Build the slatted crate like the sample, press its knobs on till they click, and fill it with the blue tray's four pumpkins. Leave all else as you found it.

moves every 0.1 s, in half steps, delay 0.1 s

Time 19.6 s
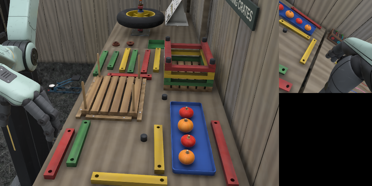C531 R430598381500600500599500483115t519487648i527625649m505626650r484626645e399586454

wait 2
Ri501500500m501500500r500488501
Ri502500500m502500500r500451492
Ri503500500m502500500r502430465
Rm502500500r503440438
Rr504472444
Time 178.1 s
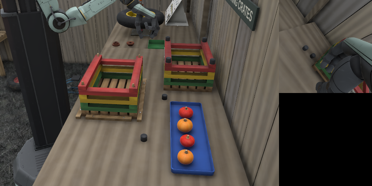C531 R511618600503598479599501517036t519528648i531583650m508584650r487548579e404588573

R580544548498496498500
R578552531499498496500
R573558512497498495500
R567562497
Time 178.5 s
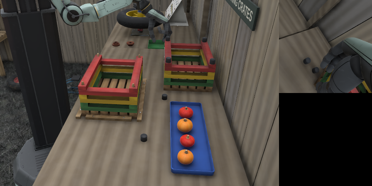C531 R528629608504597476598501519036t519528648i531583650m508584650r487548579e418582579

R559560486498500498500
R549556479
R535544479500502498500
R523532481
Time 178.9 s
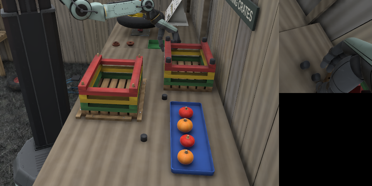C531 R539641605504597475598501518036t519528648i531583650m508584650r486548579e427577581

R512516486
R503506492
hold
hold
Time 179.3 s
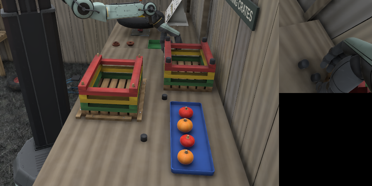C531 R540643604504597475598500518036t519528648i531583650m508584650r487548579e428576580

R500508498
R502518498
R502528498
R502532498
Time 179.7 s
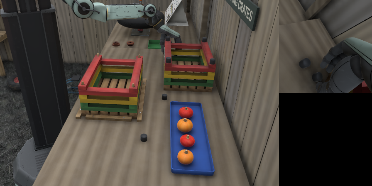C531 R541647603504597475598500518036t519528648i531583650m508584650r487548579e429575580

R500526500
R500516500
R498508500
R498502500498500500500
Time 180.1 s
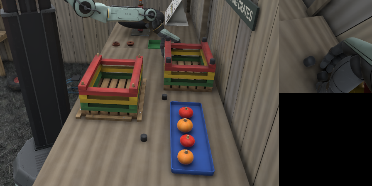C531 R541651603504597475598500518036t519528648i531583650m508584650r487548579e430574581

R498502500
hold
Rt500501500m500498499
Rt500505500i500496500m500494499
Rt500508500i500493500m500491500
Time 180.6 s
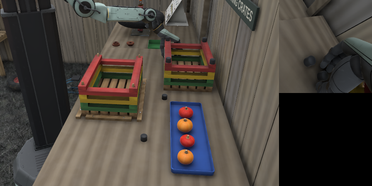C531 R541651603505597474598500518035t519529648i531583650m508583650r487548579e430574581

R500502500500500500500t500510500i500489500m500491500
Rt501507498i499497499m499497499r500500499
Rt502520494i498491497m499492496r500501497
Rt503531488i498487495m499485493r500500496
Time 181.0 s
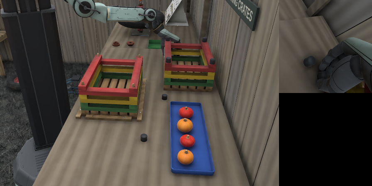C531 R541651604505597474598500518019t520537648i531575650m508575650r486548579e430574581

Rt503531487i498485495m499483492
R498496500t502526490i498486496m499484494r500500497
R489482505500494500500t501519493i498490497m500488495r500500497
R479464509500488500500r500500497
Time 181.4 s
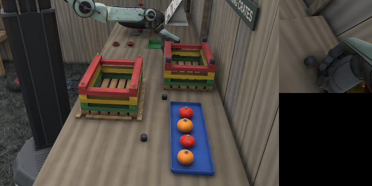C531 R541651603505597474598500518013t521542647i530574649m507574649r487548575e430575581

R464450513500482500500t500519493i499491497r500501497
R451444515500476500500t500522492i499490497m499487495r500501497
R444442508500472500500t501524491i499489496m499487494r500501497
R441440500500472502500t500522492i498490497r500501497
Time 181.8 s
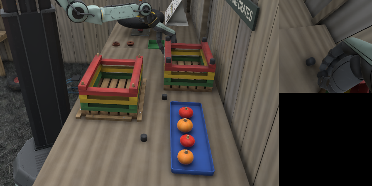C531 R532639607509596476594499534013t520541647i531574649m508574649r486549570e417583577

R439440485500470502500t500521492
R438440469500466502500m500488495r500502498
R439444447500464502500
R444450427500464502500t500520493i499491497
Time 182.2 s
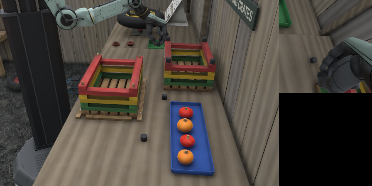C531 R520627604514596478585499553013t520541647i530574649m507574649r486551568e408587572

R452458412500464502500
R461464404500466502500t499519493
R466470398500468502500m500489495
R470474395499468504500i499492497
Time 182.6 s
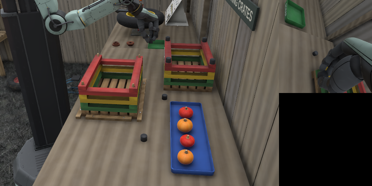C531 R508617583521596483565499576014t520541647i530573649m508574649r486552567e400591562

R475478391499470504500
R479482390500474502500
R481486390500476502500
R481488390500480502500t500521492i499492497m499487494
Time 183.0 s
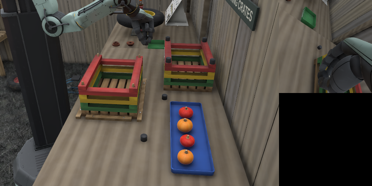C531 R503612561524596488547499588014t519541647i531573649m508574649r486552567e402589554

R484488399498484502500
R487492409498486502500
R492496430500490502500
R493502451500494502500
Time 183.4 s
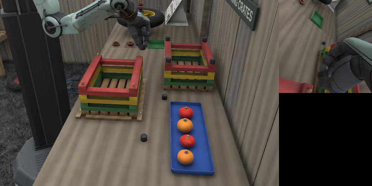C531 R499610542525596491536499593013t519541647i531573648m507574649r486552567e406588548

R496502473t500518494i498493498m500488495
R497502492498500502500t499513496i499496499m500490496
hold
Rm500491496
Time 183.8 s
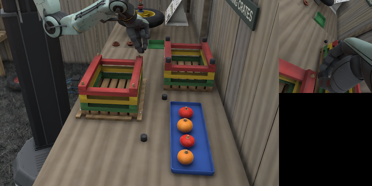C531 R498611535525597491534500594014t519540648i531573649m508574649r486552567e407587545

hold
R496504499
R490510501
R488510500
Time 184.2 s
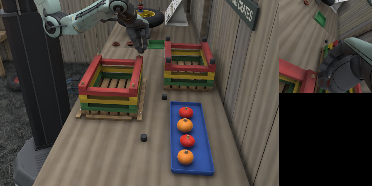C531 R498611535524597491534500594014t518540648i531573649m508574649r486552567e406587545

R490508501
R494506501
R498508500
R500510500
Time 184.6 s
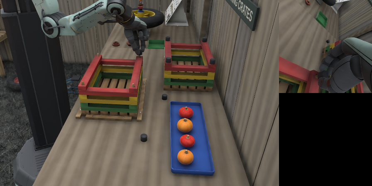C531 R496613536525596491534500594014t518540648i531573649m508574649r486552567e404588546

R500512500
R500512500
R500512500
R500508500
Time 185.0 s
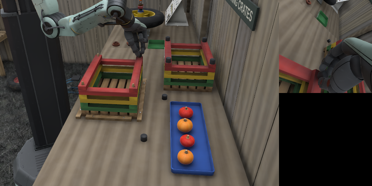C531 R496616536524597491534500594014t518540648i531573649m508574649r486552567e404588546

hold
hold
R500502500t500509497i499498499m500494497
Rt500502500i500499500m500498500
Rt500499500i500501500m500501500
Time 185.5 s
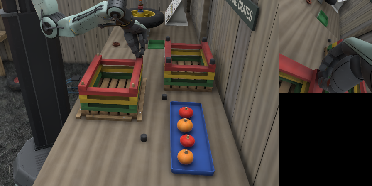C531 R496616536525597491534500594015t518540648i531573649m508575649r486552567e404588546

R502500500
Rt500499500i500501500m500501500
R500498500i500501500m500501500
R500488502t500497500i500504500m500504500
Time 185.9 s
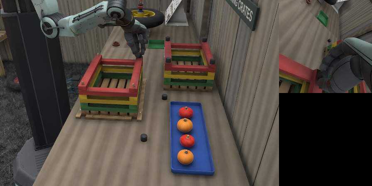C531 R496616536524597491534500594019t518538648i531574649m508576649r486552567e404588546

R501478506t500491500i500510501m500508500r500498504
R506474515t501492500r500499506
R509474525i500505501r500499506
R510486530r500499507
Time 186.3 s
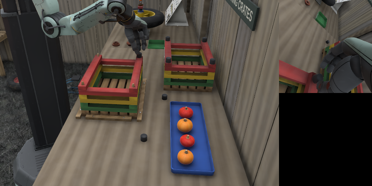C531 R497611539525597491534500594035t519530648i531584650m508584649r486550573e405588546

R510500530r500499506
R505512519t500499501r500499505
R501516506r500499503
R498520500
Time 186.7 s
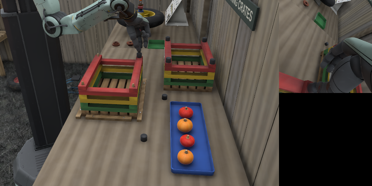C531 R498611543524597491534500594036t519529648i531583650m508584649r487549579e405588548

R500528498
R502534498t503499500
R504536501
R504536499t506499501
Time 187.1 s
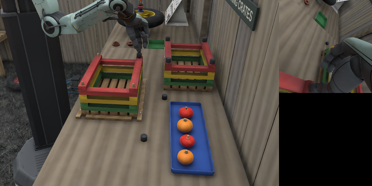C531 R498612543525596489534502594036t516529648i531583650m508584649r487548580e405588548

hold
Rt508500502
Rt509500502
R504532499t509496502i500504500m500503500
R504514499t510491502i500507500m500507500
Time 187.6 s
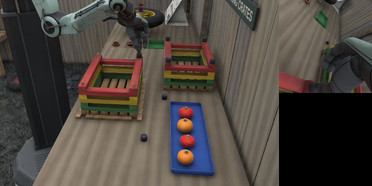C531 R498612543525596488535503594036t516529648i531583650m508584649r487548580e405588549

R506496501t511490502
R514486518508504501500t511490501
R518482543506512501500t504494500
R527478568504518503500t495501499
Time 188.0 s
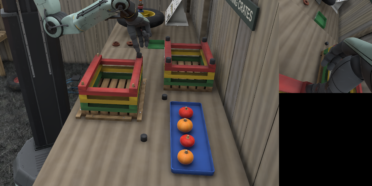C531 R500610546524597490537501593053t527519650i531590650m508591649r487548580e406588550

R535478584503522505500t493503499
R543482593503528505500
R549484596505532505500
R549488598505532505500
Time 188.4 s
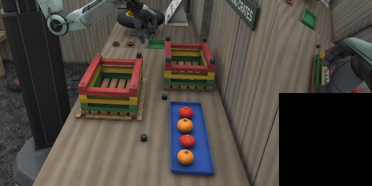C531 R508606565517598488554501584051t520521649i531590650m508591649r487548580e411587556

R547494597505534505500
R549504598507536505500
R551516594509536505500
R552534588507536505500
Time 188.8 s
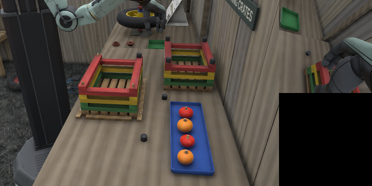C531 R519606586509599489574501567051t520521649i531590650m508591649r487548580e418584565

R551550582508536503500
R549562571510536501500
R546572563510534501500
R541582552508532501500
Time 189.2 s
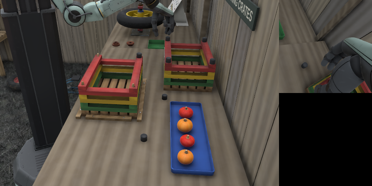C531 R530618604502600494589501545051t520521649i531590650m508591649r487548580e423580573

R539588542506530501500
R534586531506528501500
R529574522506522499500
R520556513505516497500
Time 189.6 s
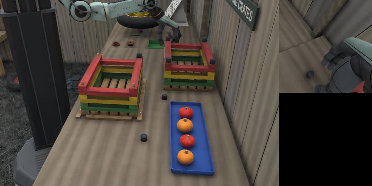C531 R538636613499600498597502524051t520521649i531590650m508591649r487548580e429576578

R511538506502510498500
R506520501
hold
hold
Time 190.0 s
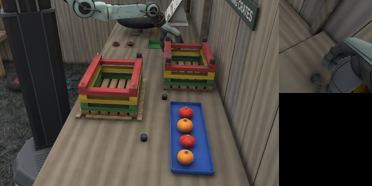C531 R541643615499600500598501519051t520521649i531590650m508591649r487548580e431575579

hold
R497518504t500501500i500498500m500499500
R497536508500502498500t500505500i500495500m500495500
R499538506t500508500i500492500m500492500
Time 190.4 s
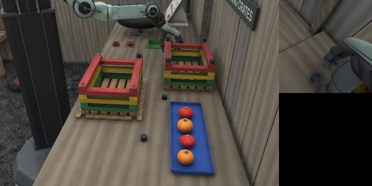C531 R540646615500600500598500518050t520521649i531589650m508591649r487548580e431574580

R500530502t500511500i500490500m500490500
R500516500t500511500i500489500m500489500
Rt500510500i500490500m500489500
Rt500508500i500495500m500496500
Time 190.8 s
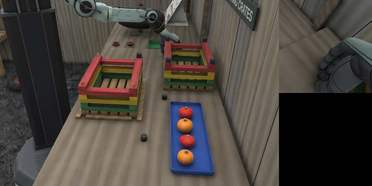C531 R540651616500600500598500518025t520534649i531577650m508578650r487548580e432574580

Rt500503500i500496500m500496500
Rt500503499i499497499m500498499
R498498500t501513495i498491497m500493497r500501497
R490484499500502500500t503523491i498487495m500489495r500500496
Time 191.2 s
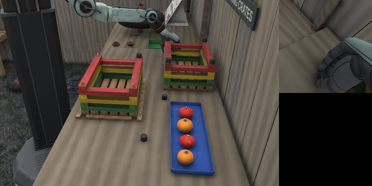C531 R540651616500600500598500518017t520537649i531574650m508573649r487548580e431574580

R476468499500506500500t503521492i498488496m500491496
R458458496500510500500t503522493i498487496m499490496r500500497
R443456492500514500500t503522493r500500497
R432456484500516500500r500500497
